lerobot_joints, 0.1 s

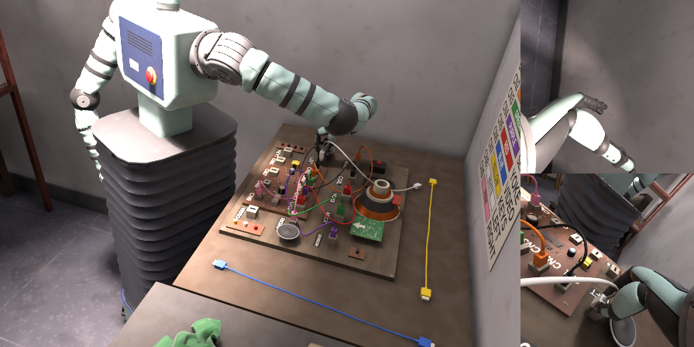R joints 43 56 -54 80 -104 99 58, 393 -275 864, -12 -6 -99, -43 90 0, 3, tips 13 29 105, 13 51 106, 6 37 55. L joints -35 15 -38 54 26 94 100, 52 303 711, 94 1 35, -27 -61 74, 81, tips 13 10 103, 18 -89 104, 3 -90 105. Torso joints 321. Base. Camera -593 -1050 1613, 56 61 -56, 76 -65 4
{"right_j1.pos": 42.9, "right_j2.pos": 56.2, "right_j3.pos": -53.6, "right_j4.pos": 79.9, "right_j5.pos": -103.8, "right_j6.pos": 99.0, "right_j7.pos": 57.9, "right_grip.pos": 4, "right_thumb_x.pos": 12.9, "right_thumb_y.pos": 28.5, "right_thumb_z.pos": 104.6, "right_index_x.pos": 12.8, "right_index_y.pos": 51.4, "right_index_z.pos": 106.3, "right_middle_x.pos": 5.6, "right_middle_y.pos": 37.4, "right_middle_z.pos": 54.7, "left_j1.pos": -35.0, "left_j2.pos": 15.4, "left_j3.pos": -37.9, "left_j4.pos": 54.1, "left_j5.pos": 25.6, "left_j6.pos": 93.6, "left_j7.pos": 99.7, "left_grip.pos": 100, "left_thumb_x.pos": 12.7, "left_thumb_y.pos": 10.4, "left_thumb_z.pos": 103.3, "left_index_x.pos": 17.8, "left_index_y.pos": -89.1, "left_index_z.pos": 104.2, "left_middle_x.pos": 3.4, "left_middle_y.pos": -89.6, "left_middle_z.pos": 105.2, "t1.pos": 321.2, "forward.pos": 0.0, "left.pos": 0.0, "turn_left.pos": 0.0}

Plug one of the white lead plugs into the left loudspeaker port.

{"right_j1.pos": 41.9, "right_j2.pos": 56.6, "right_j3.pos": -52.4, "right_j4.pos": 81.1, "right_j5.pos": -103.5, "right_j6.pos": 97.5, "right_j7.pos": 57.9, "right_grip.pos": 0, "right_thumb_x.pos": 13.3, "right_thumb_y.pos": 36.5, "right_thumb_z.pos": 102.2, "right_index_x.pos": 14.3, "right_index_y.pos": 41.4, "right_index_z.pos": 103.5, "right_middle_x.pos": 5.5, "right_middle_y.pos": 37.4, "right_middle_z.pos": 54.4, "left_j1.pos": -35.0, "left_j2.pos": 15.4, "left_j3.pos": -37.9, "left_j4.pos": 54.1, "left_j5.pos": 25.7, "left_j6.pos": 93.5, "left_j7.pos": 99.7, "left_grip.pos": 100, "left_thumb_x.pos": 12.7, "left_thumb_y.pos": 10.2, "left_thumb_z.pos": 103.3, "left_index_x.pos": 17.8, "left_index_y.pos": -89.0, "left_index_z.pos": 104.3, "left_middle_x.pos": 3.4, "left_middle_y.pos": -89.4, "left_middle_z.pos": 105.3, "t1.pos": 321.2, "forward.pos": 0.1, "left.pos": 0.1, "turn_left.pos": 0.0}
